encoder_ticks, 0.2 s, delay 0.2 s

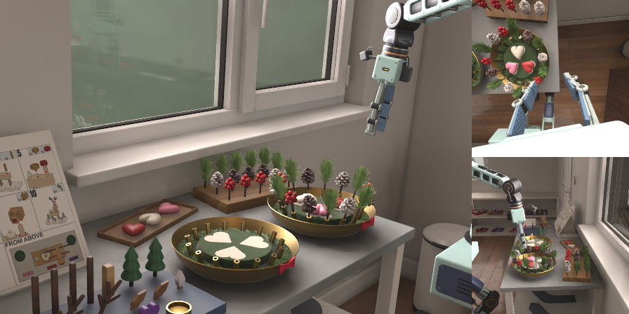R joints 56 12 31 99 -1 67 -37, 445 -195 253, 11 6 -99, 20 -98 -3, 66. Torso joints 231. Base. Camera -306 1209 596, 63 -72 -28, -74 -67 6
2682,2181,2404,3174,2041,2809,1632,66,231,0,0,2048

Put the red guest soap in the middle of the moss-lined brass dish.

2602,2205,2461,3207,2043,2723,1701,66,231,0,0,2048
